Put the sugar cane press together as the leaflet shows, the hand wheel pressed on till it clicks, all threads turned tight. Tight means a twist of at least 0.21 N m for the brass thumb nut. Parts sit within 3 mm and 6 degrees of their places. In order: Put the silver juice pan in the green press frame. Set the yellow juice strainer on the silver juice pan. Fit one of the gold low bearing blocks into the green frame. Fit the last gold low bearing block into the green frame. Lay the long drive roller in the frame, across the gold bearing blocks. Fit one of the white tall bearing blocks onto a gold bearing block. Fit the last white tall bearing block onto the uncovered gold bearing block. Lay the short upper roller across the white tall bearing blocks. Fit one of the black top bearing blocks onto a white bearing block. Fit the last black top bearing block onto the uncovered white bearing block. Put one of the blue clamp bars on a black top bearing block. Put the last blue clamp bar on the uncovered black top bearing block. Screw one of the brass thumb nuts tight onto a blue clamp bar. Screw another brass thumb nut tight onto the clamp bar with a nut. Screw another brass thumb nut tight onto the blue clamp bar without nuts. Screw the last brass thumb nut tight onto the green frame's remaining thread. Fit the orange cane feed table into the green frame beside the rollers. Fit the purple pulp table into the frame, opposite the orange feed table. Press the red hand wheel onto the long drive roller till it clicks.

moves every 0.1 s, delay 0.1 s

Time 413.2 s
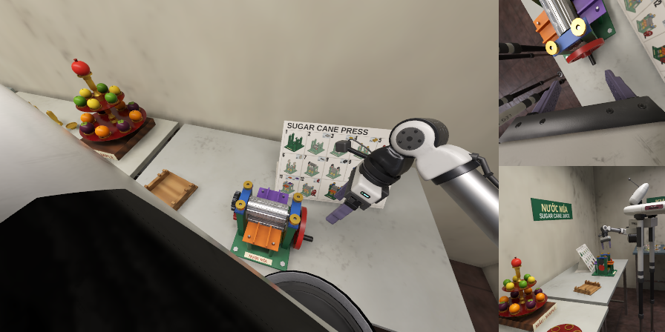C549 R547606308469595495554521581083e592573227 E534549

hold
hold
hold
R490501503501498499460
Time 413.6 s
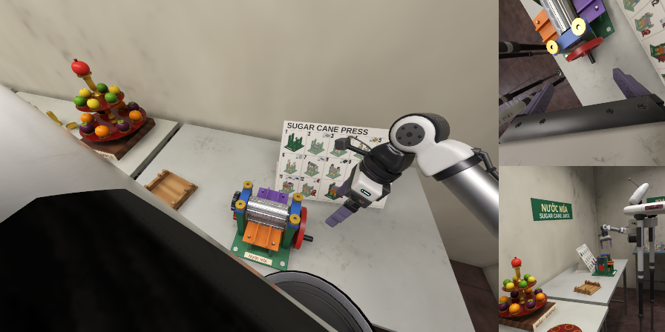C549 R547605308471595495555521581110e592572228 E534549

R478501506502496497460
R462502511503493493460e503487530
R452503515504490490462e502478544
R445506516505487488500e498474558
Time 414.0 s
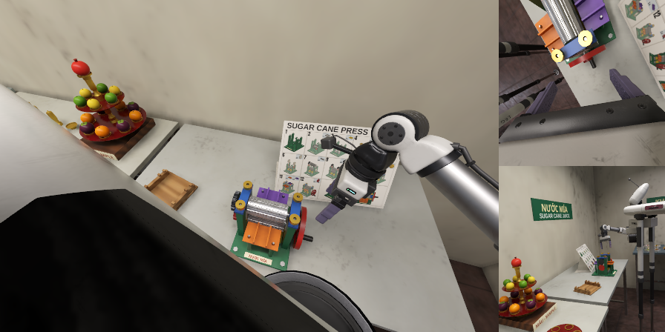C549 R539606311475597496551517584092e593570234 E534549

R445509516505486487500e492473567
R448514515504487488500e487474568
R453516514503490490500
R465515510502494494500
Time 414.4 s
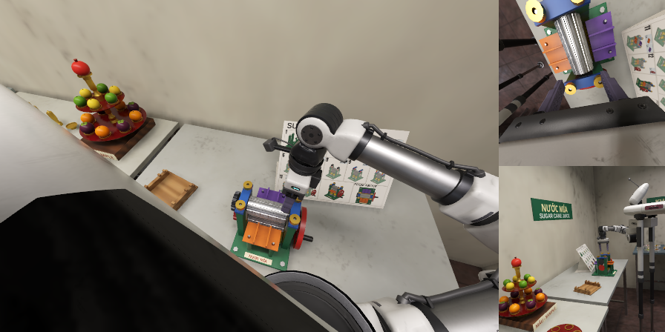C549 R517609317493600499536504593068e590559260 E534549

R478511506501496497500
R490506503
hold
hold
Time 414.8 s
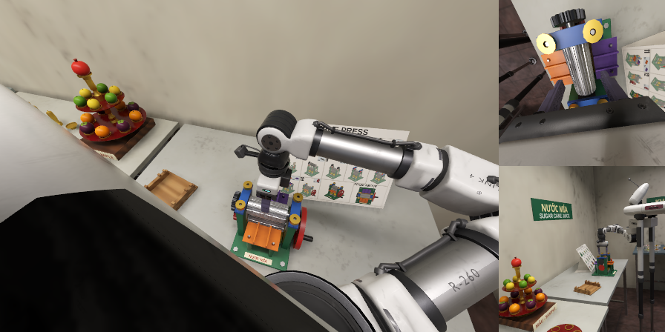C549 R507614320500600500530500595068e585556275 E534549

hold
hold
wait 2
R500507499
R499515498
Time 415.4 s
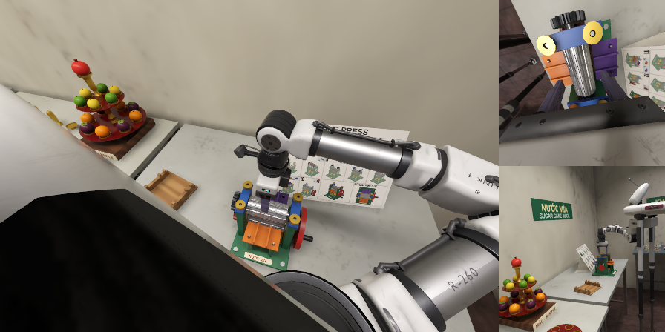C549 R507614320499600500530500595068e586556275 E534549

R499521498501500499500
R499522499
R499523499e501508503
R499522499e500507503
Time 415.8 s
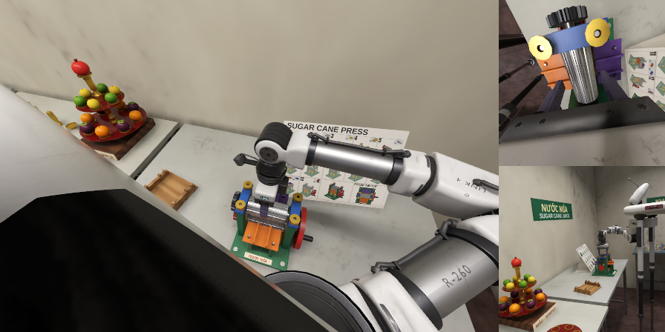C549 R506622320500600501530499595068e586559276 E534549

R500520500e501507502
R500516500
R500509500
hold
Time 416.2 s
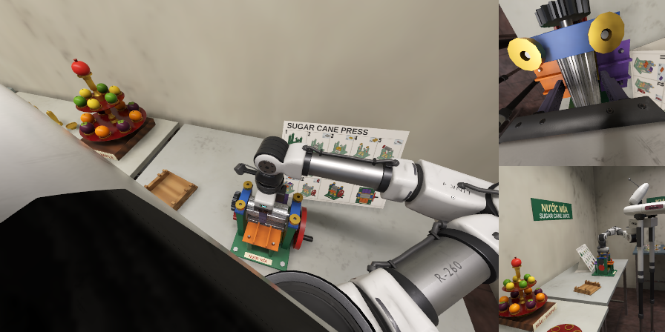C549 R506630320500600501530499595068e586563277 E534549

hold
R500500500500500500496
hold
hold
R500500500500500500496
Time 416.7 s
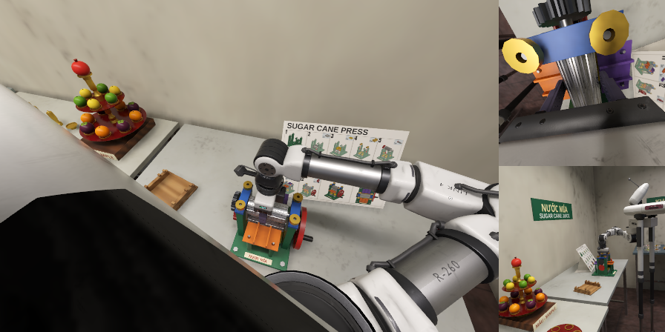C549 R506631320500600501530499595064e586563278 E534549

hold
R500500500500500500496
hold
R500500500500500500496
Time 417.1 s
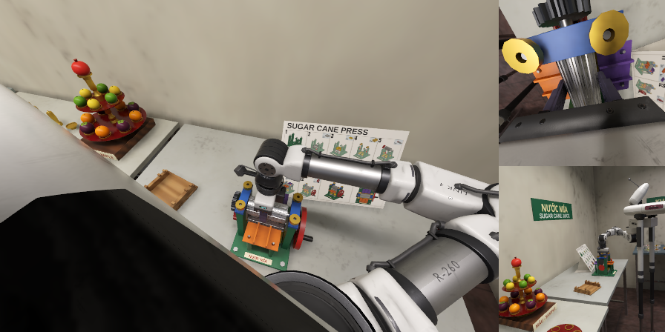C549 R506631320500600501530499595055e586563278 E534549

hold
R500500500500500500496
hold
R501500500
R502500499
R503500499
R503500499
hold
R502500500
